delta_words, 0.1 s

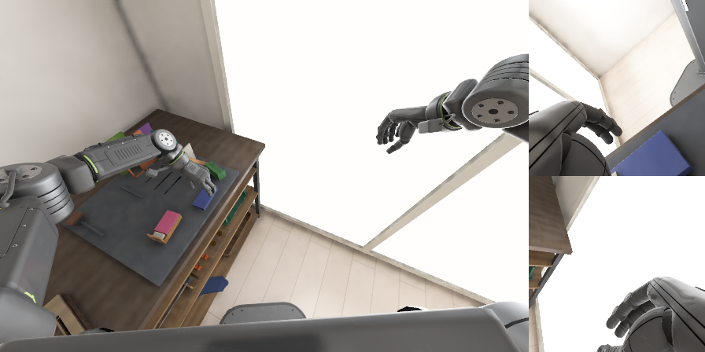R 282 311 332, 0 100 0, -23 0 97, 17, tips 13 25 105, 18 54 105, 4 54 105, -11 54 102, -23 56 92. L -220 569 379, 0 100 -1, -94 0 34, 62, tips 13 -2 104, 20 -76 105, 5 -76 105, -8 -34 55, -18 -33 50. Base. Camera 640, 0 79 61, 100 0 0

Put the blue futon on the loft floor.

R right 0 open 1l500500500 L right 1 down 5 away 1 cw 1 close 1t500499500i500500500m500500500l500500500 B500500500
